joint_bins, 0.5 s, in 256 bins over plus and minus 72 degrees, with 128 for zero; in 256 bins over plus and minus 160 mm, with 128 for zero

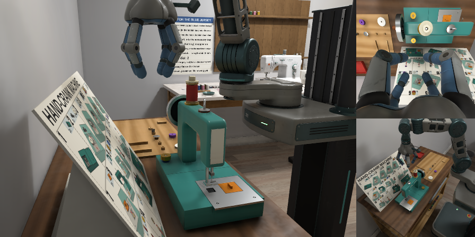R joints 5 -40 15 82 0 83 -11, 548 206 274, 0 0 -100, 71 71 0, 56, tips 0 -37 158, 38 0 157, 0 37 158, -37 0 157. Torso joints 580. Base. Camera 657 812 324, -26 -93 -26, -96 27 0

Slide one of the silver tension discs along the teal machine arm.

114 120 128 127 128 129 150 88 128 128 128 128 128 128 128 128 128 128 128 128 128 128 128 128
